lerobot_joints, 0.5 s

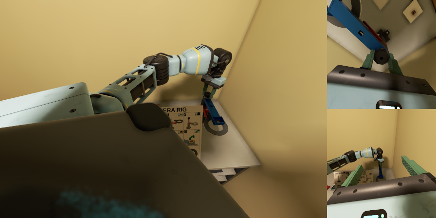R joints 87 33 -22 137 -111 69 22, 379 -63 1371, 52 85 -7, 84 -50 20, 110. L joints 107 39 -86 57 -92 93 -157, 616 373 1019, 0 0 -100, -9 100 0, 38. Torso joints 474. Base. Head 57 43. Camera 112 69 1399, 39 61 -69, 84 -54 0
{"right_j1.pos": 87.5, "right_j2.pos": 33.4, "right_j3.pos": -22.3, "right_j4.pos": 137.4, "right_j5.pos": -110.6, "right_j6.pos": 69.3, "right_j7.pos": 22.3, "right_grip.pos": 100, "left_j1.pos": 107.0, "left_j2.pos": 39.0, "left_j3.pos": -86.5, "left_j4.pos": 56.9, "left_j5.pos": -92.1, "left_j6.pos": 92.8, "left_j7.pos": -157.1, "left_grip.pos": 34, "t1.pos": 473.8, "forward.pos": 0.0, "left.pos": 0.0, "turn_left.pos": 0.0, "pan.pos": 57.4, "tilt.pos": 43.3}

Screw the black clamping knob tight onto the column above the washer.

{"right_j1.pos": 87.5, "right_j2.pos": 33.4, "right_j3.pos": -22.3, "right_j4.pos": 137.4, "right_j5.pos": -110.6, "right_j6.pos": 69.3, "right_j7.pos": 22.3, "right_grip.pos": 100, "left_j1.pos": 107.0, "left_j2.pos": 39.0, "left_j3.pos": -86.5, "left_j4.pos": 57.1, "left_j5.pos": -92.2, "left_j6.pos": 92.7, "left_j7.pos": -157.7, "left_grip.pos": 46, "t1.pos": 473.7, "forward.pos": 0.0, "left.pos": 0.0, "turn_left.pos": 0.0, "pan.pos": 57.3, "tilt.pos": 43.3}
